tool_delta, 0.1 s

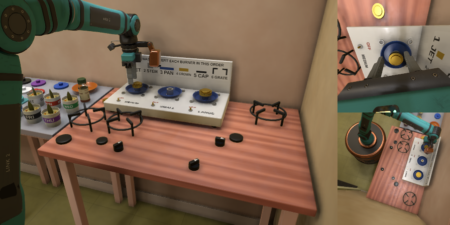R -166 415 1069, 0 100 0, 11 0 99, 56. Camera 522, -1 48 88, 100 2 0

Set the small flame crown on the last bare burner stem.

R555491501500500518500
